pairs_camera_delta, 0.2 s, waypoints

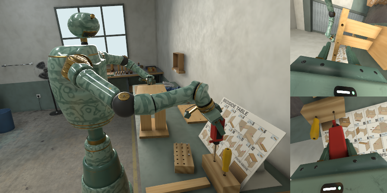R 321 142 707, 55 78 32, -10 -32 94, 42. L 43 -90 1285, 0 32 -95, 6 94 32, 50. Base. Camera 1443, -7 -94 -32

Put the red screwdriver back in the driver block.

R: position x=+1 y=+12 z=+3 rotation rx=+0.2 ry=+0.1 rz=-0.1 grip=-41 | L: position x=+0 y=+0 z=+0 rotation rx=+0.1 ry=+0.0 rz=+0.0 | base forward=+0 left=+0 turn_left=+0.0
